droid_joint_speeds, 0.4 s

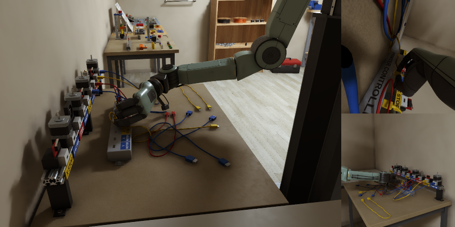R joints 25 11 70 81 -55 -166, 710 -94 54, 94 -11 -33, 15 98 9, 0, tips 20 43 128, 25 69 132, 8 54 76, -14 52 67. Torso joints 702. Base. Camera 813 674 434, -32 -84 -43, -93 36 -1

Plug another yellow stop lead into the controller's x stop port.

[0.00, -0.01, 0.06, -0.03, -0.01, 0.05, 1.00, 0.000, 0.000, 0.000, 0.000, 0.000, 0.000, 0.000, 0.000, 0.000, 0.000, 0.000, 0.000, 0.000, 0.000, 0.000, 0.000]
